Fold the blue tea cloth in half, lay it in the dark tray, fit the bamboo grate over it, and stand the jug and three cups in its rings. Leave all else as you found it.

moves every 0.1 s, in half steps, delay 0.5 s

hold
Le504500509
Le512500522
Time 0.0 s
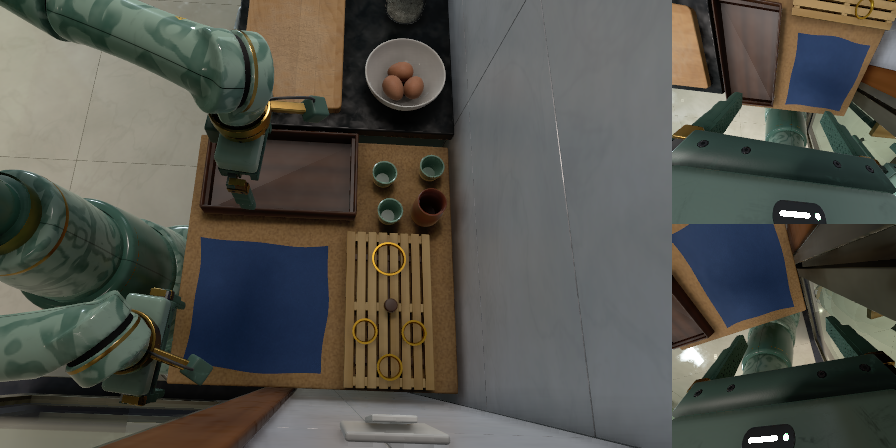C572 R449677258499600500486500401110e380606249 L481656319501600499487500401110e416601353

Le516498530
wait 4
B499503499
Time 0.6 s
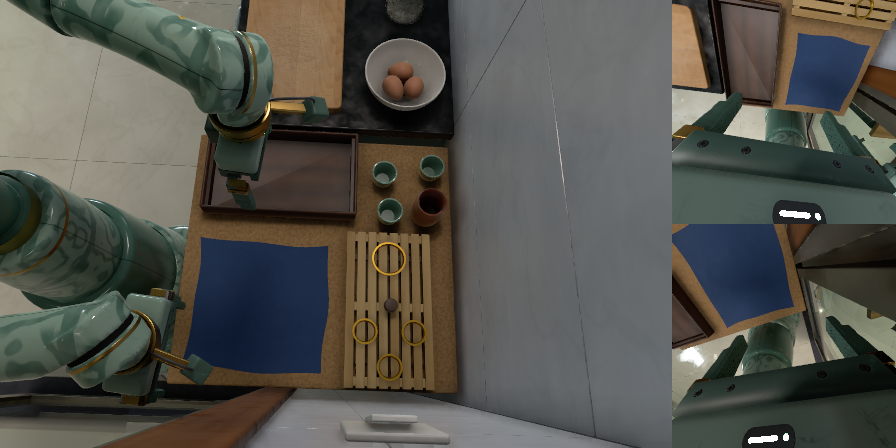C572 R449677258499600500486500401110e380606249 L481656319501600500486500401110e417601355

B498509498
B496516496
B495524494
B493531493
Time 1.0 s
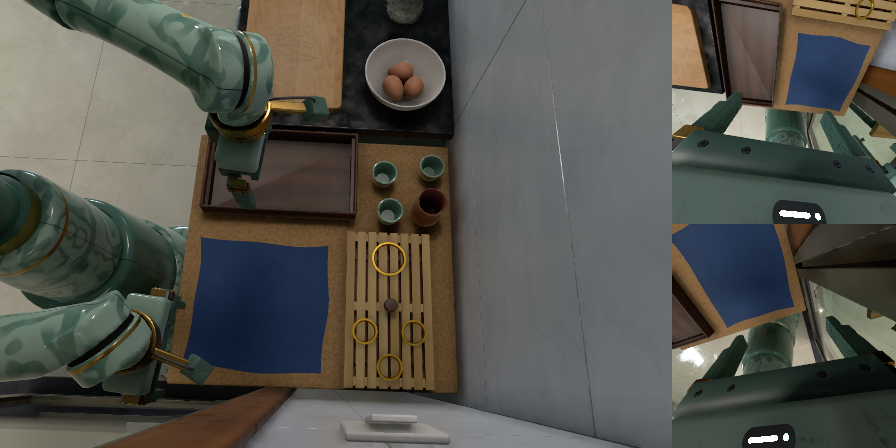C572 R449677258499600500486500401110e380605249 L481656319501600499487500401110e418600357

R499498504 B492536491
B491539490
B490542490
B490543490
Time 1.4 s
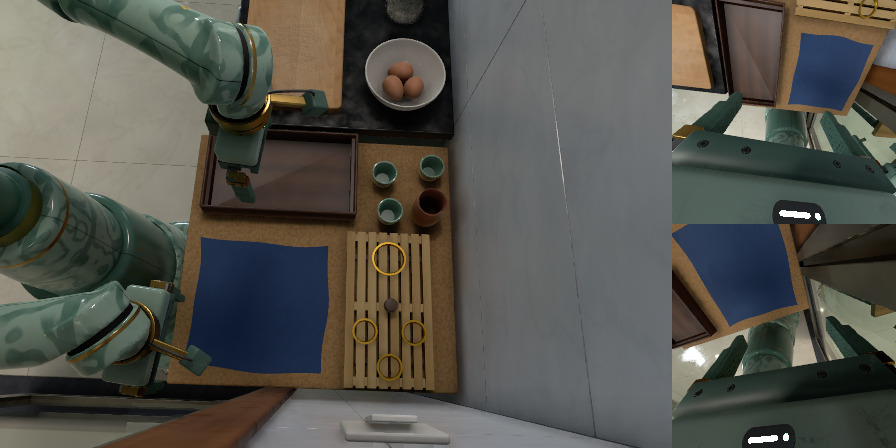C572 R448677264499600500485500401110e379605255 L481656324501600500485500401110e418600363

B491542490
B491539490
B492535491
B493530493
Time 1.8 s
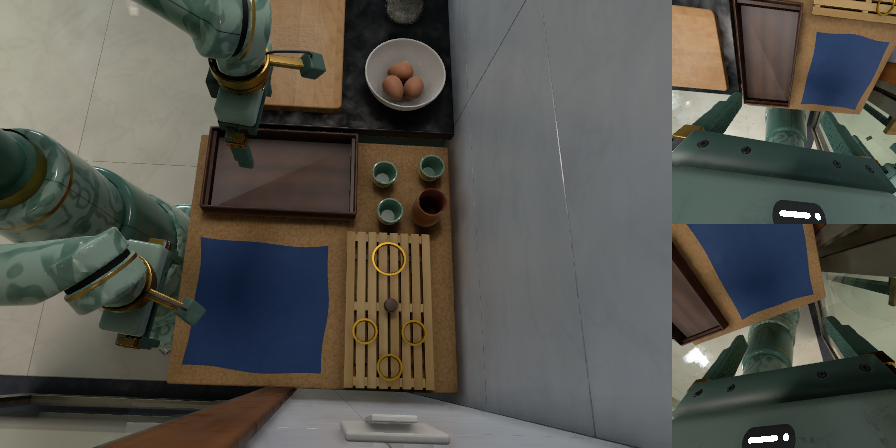C572 R446677277499600500483500401110e377605267 L480656337501600499483500401110e418600375

L499498496 B495523495
B496515496
B498508498
hold
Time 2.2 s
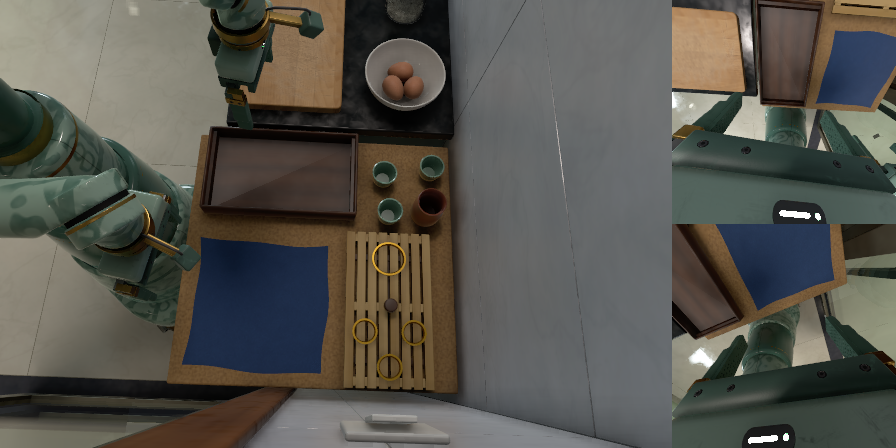C572 R443677295499600500480500402110e373605289 L479656353501600499480499402110e419600395

hold
hold
hold
hold
